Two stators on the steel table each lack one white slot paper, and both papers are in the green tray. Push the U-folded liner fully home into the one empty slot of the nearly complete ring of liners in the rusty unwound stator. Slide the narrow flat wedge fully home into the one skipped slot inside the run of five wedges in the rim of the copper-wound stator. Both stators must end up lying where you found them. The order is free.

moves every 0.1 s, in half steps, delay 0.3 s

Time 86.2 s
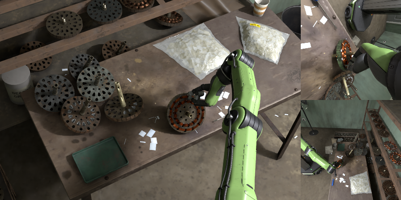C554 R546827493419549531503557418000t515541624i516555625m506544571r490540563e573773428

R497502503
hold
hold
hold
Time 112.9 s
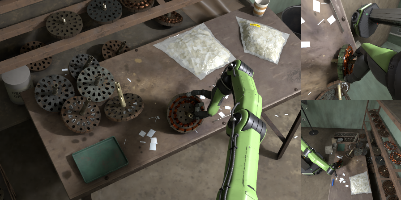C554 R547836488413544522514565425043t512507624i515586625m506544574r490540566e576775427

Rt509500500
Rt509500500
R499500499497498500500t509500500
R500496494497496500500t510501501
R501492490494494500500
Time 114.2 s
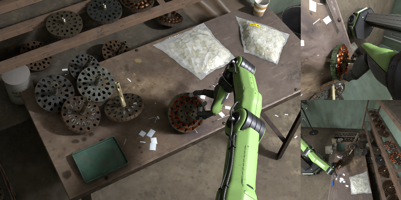C554 R548832485411544514519562423042t521508625i515586625m506544574r490540566e575775427

hold
hold
hold
hold
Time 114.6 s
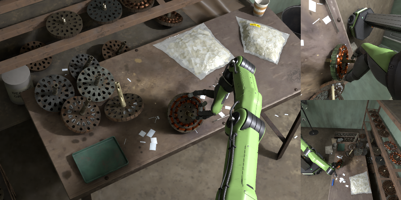C554 R548832485411544513519561423043t516507625i515586625m506544574r490540566e575775427

hold
hold
hold
hold
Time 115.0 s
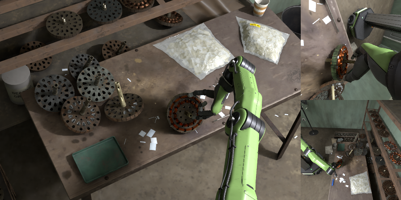C554 R548832485411544513519561423043t516507625i515586625m506544574r490540566e575775427

hold
hold
R503506494500498500500
R504512490
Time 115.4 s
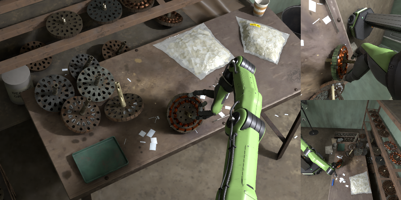C554 R548832485411544513519561423043t516507625i515586625m506544574r490540566e575775427

R504520487499496501500e507506498
R502522486499496501500
R504520487499496501500
R501512490
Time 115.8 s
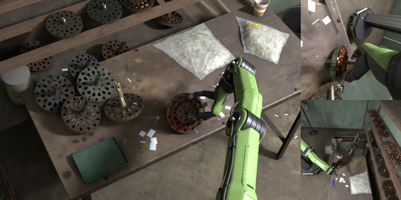C554 R548833484411544513520561423043t516507625i515586625m506544574r490540566e576775427

R501506493
hold
hold
R500500500
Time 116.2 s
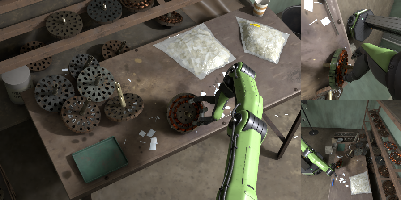C554 R549837481410543510521561423043t516507625i515586625m506544574r490540566e577776426

R500498497t498489500i506493500
Rt497485499i506489501
R499498499500500500500t497485498i505493502
Rt498488497i503494502
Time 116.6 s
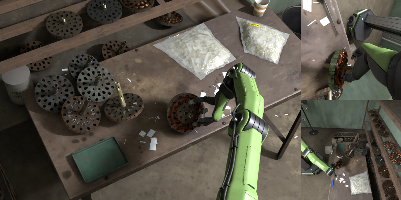C554 R549837481410543510521561423043t516507625i515586625m506544574r490540566e578775426

R500500500i501492501
Ri500489499
Ri499488498
Ri499489498
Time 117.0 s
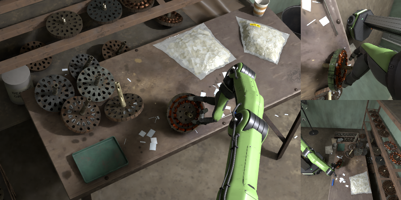C554 R549837481410543510521561423056t512490623i522577627m506544574r490540566e578775426

hold
hold
hold
hold
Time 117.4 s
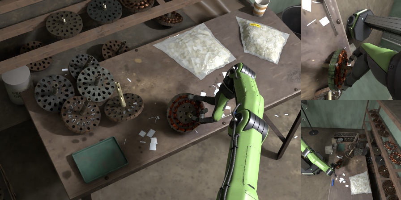C554 R549837481410543510521561423052t512486622i521562626m506544574r490540566e578775426

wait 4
R496498502496506499500
R493498504491514497500
R492502506491514497500
R494504506494510497500
R496504504497508497500
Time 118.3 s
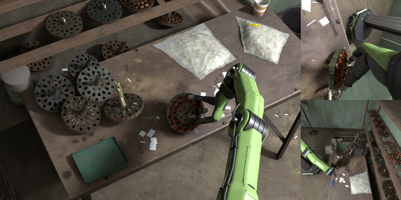C554 R549837481411544511520560422051t512486622i521559625m506544574r490540566e578775426

R494506506498506496500
R496506504500504494500
R496504504500504494500
R497504506t500499500
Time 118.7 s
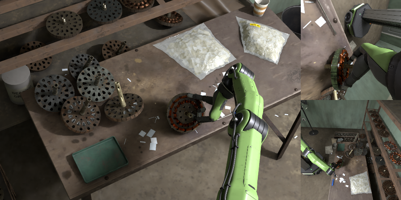C554 R548838482413546516514556418051t512486622i521559625m506544574r490540566e577775426

R496504504500504497500
R499504501t503500500
Rt504503501
R500502497499500499500t505504501
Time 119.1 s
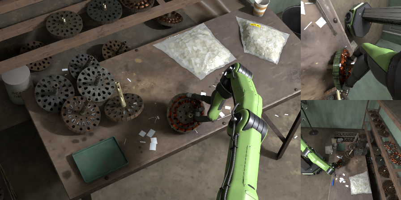C554 R547839483415549519514556418051t508485621i521559625m506544574r490540566e577775427

Rt503504501
R499502499t500504501
Rt497506502
Rt496506501
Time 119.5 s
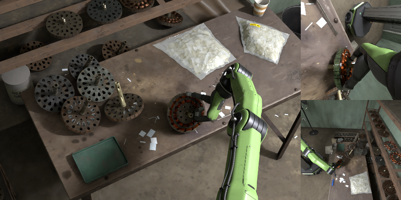C554 R547839484415549520513556418052t508484620i521559625m506544574r490540566e577775427

Rt496505501
hold
Rt499504501
Rt500504501
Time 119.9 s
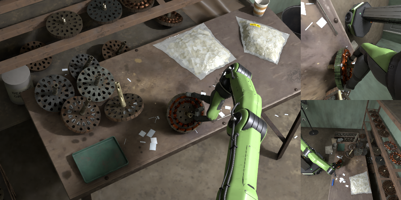C554 R547839484415550520513556418051t504486620i521559625m506544574r490540566e577775427

Rt500504501
Rt500504501
Rt501504501
R501496499500498500500t504503502
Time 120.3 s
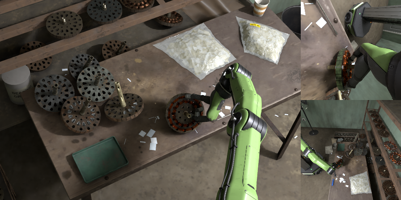C554 R547839484416550520513555418045t501491621i521559625m506544574r490540566e577775427

R503492494499496501500t507497501
R507486490497492503500t508500502
R511482486497488503500t506495500
R514474480494486503500t504492498
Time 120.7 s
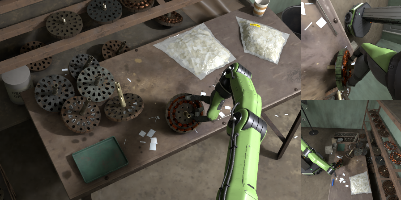C554 R547839484415550519514555418041t502495623i521559625m506544574r490540566e577775427

R516464474490484504500
R514468477492486506500
hold
Rt501499500
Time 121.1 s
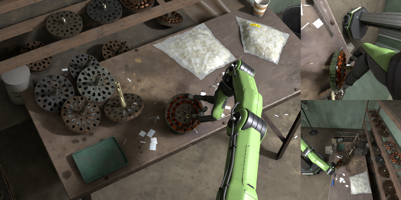C554 R549834480413548510520553417048t510488623i521559625m506544574r490540566e576774427

R499500499
hold
hold
hold
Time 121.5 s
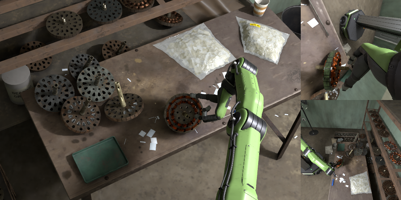C554 R551831478412547505523551417052t511485621i521559625m506544574r490540566e576774427

hold
hold
R500496500
R500484500e500486500
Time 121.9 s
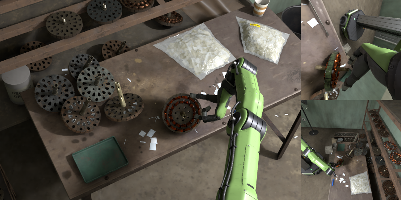C554 R551831478412547504523551417052t511485622i521559625m506544574r490540566e576774427

R499470499e500468500
R499456499e500456500
R500446497e497454500
R501444499e497454500
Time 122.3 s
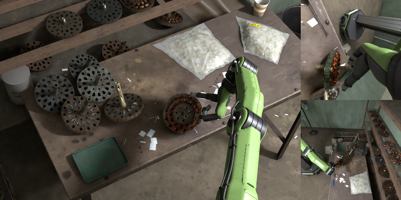C554 R551829478412547504523551417052t511485622i521559625m506544574r490540566e576774427

R500448500e499454501
R499450499e499454501
R499452499e500454500
R500452497e500454500
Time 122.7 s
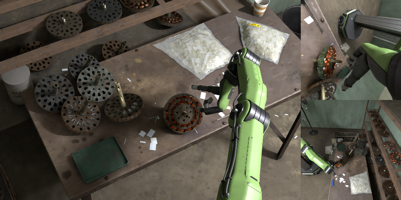C554 R551818478412547504523551417052t511485622i521559625m506544574r490540566e576764427

R500454497e500454500
R500462497e501456499
R500476497e503466500
hold
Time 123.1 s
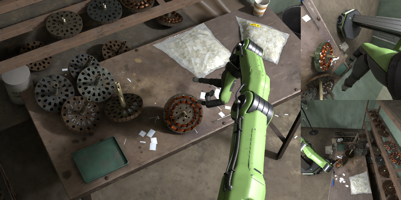C554 R551808478412547504523551417052t511485622i521559625m506544574r490540566e576754427

R500498500
hold
hold
hold
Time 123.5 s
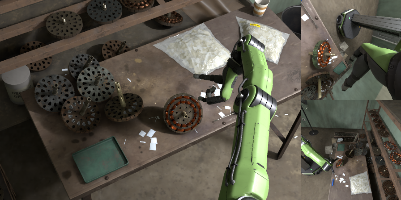C554 R551804477412547504523551417052t511485622i521559625m506544574r490540566e576747427

hold
hold
hold
Rt503515503i496525501
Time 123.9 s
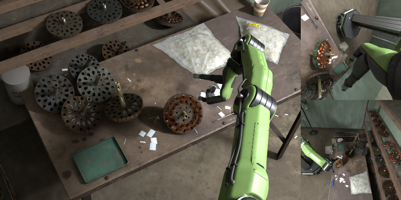C554 R551804477412547504523551417052t511485622i521559625m506544574r490540566e576747427

Rt504511503i497539500
Rt503500500i496535499
Rt501493499i497524497
hold
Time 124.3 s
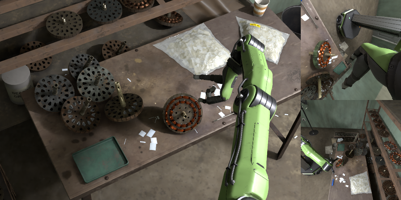C554 R551804478412547504523551417051t513493624i519573627m506544574r490540566e576747427

hold
hold
hold
hold
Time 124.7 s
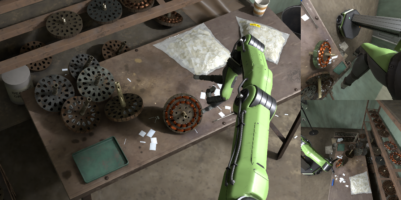C554 R551804478412547504523551417071t515488623i516605624m506544574r490540566e576747427

hold
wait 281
R494502506504500496500t500504501i500490501
R489504512507498493500t500511501i500483501
R483506517510498490500t500515501i500485501
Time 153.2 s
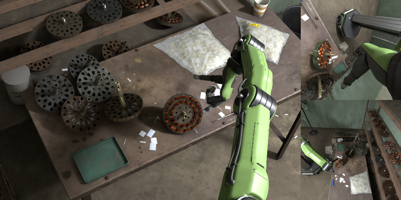C554 R551804478412547504523551417072t515488623i515605624m506544574r490540566e576747427

R481510520514498488500t500513500i500487500
R481512523514498488500t500512500i500494500
R482514522514498488500t500506500i500495500
R482512519512498490500t500505500
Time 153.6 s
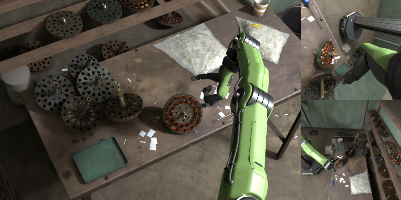C554 R548805480414551506526554420050t515501624i515588625m506544574r490540566e574746427

R486510514510498490500t500502500i500497500
R492504509506498494500t500508500i500491500m500500498r500500499
Rt500501500i500498500m500499500r500500501
Rt500501500i500502500m500500501r500500501
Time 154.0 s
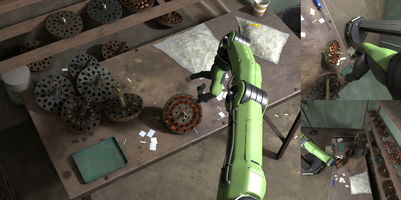C554 R545808485418557509532559426038t515510624i515582625m506544574r490540566e570744428

Rt500498500m500500501
hold
hold
hold
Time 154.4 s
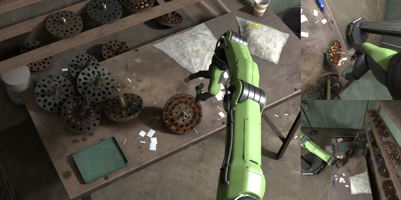C554 R544808485419558510534559427034t515513624i515579625m506543574r490540566e569743429

R501500499
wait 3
R500504500
R500514500e500516500
R500530500e500534500
R500546500e500544500
R499554501e501544499
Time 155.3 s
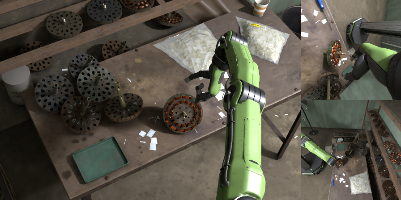C554 R544809485419558510534559427035t515512624i515581625m506543574r490540566e569743429

R500554500e503546500
R500548500e500546500
R500546500e500546500
R499546501e500546500
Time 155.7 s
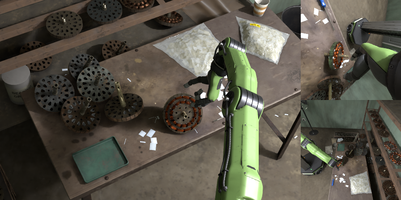C554 R544818485419558510534560427035t515512624i515581625m506543574r490540566e569752429

R500540500e500544500
R500526500e497538500
hold
hold
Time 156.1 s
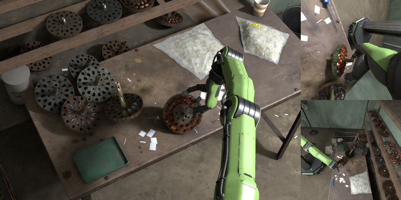C554 R544828485419558510534560427035t515512624i515581625m506543574r490540566e569762428

hold
hold
hold
hold
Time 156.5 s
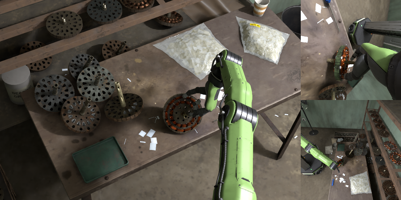C554 R544831485419558510534559427035t515512624i515581625m506543574r490540566e569766429

R500500500
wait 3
R499506501502504504500
R497510503503506508500
R497512503503508508500
R496510504503506506500
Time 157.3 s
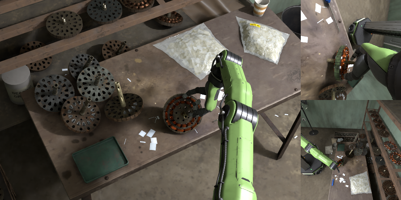C554 R544831485419558510533560427035t515512624i515581625m506543574r490540566e569766429

R496508504501506501500
R499506507501506499500
R500506506501504496500
R499506504500504494500
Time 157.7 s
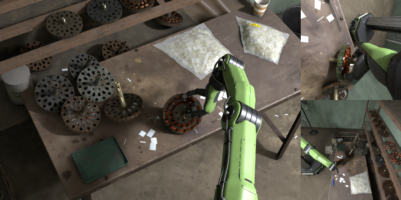C554 R543834486417553515527563427035t515512624i515581625m506543574r490540566e571767428

Rt503500500
R499504501t505500500
Rt506500500
Rt507500500
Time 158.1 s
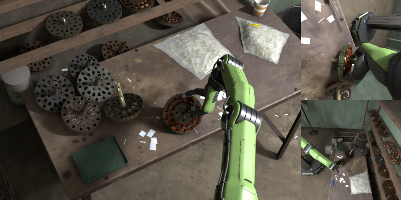C554 R543835488419555518526562426035t511512624i515581625m506543574r490540566e571767428

R500502500t508500501
Rt508500501
Rt508500501
Rt509500501
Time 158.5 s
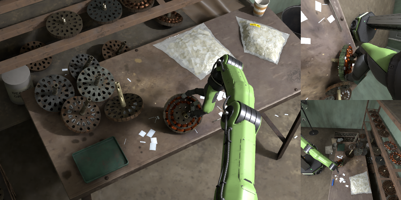C554 R543835488419555519526563426035t512512624i515581625m506543574r490540566e571767428

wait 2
R499504501497502497500t510500500
hold
R499504501497502497500
Rt510499500
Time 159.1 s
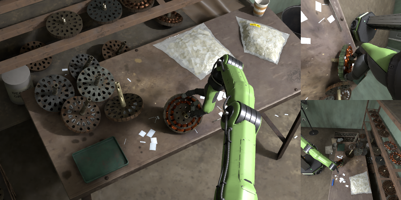C554 R543834488419555519526563427034t513513625i515581625m506543574r490540566e571767428

Rt511499500
R501506501
R504506501499502501500i499500500
R507504501500502503500t512499501
R507504501
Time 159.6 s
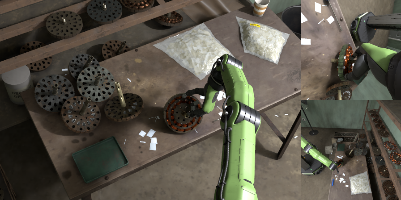C554 R543834488420556519526562426034t513513624i515581625m506543574r490540566e571767428

R507504501499502501500t512498501
R506504500496504502500
R506504500496506502500
R504504501496506502500
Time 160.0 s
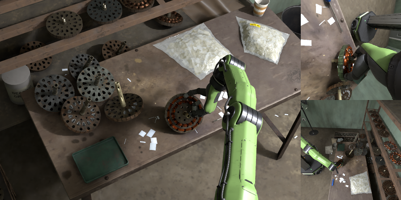C554 R545835488419555520525563427034t514513624i515581625m506543574r490540566e572767428

R501504501497506503500i501500500
R500504500t508499500
R500504500t507499499
Rt506499499
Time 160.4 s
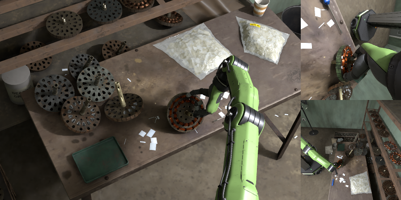C554 R547835488418554522521563425035t517512625i515581625m506543574r490540566e574768428

Rt505499500
Rt503499500
Ri499501500
Rt502499500
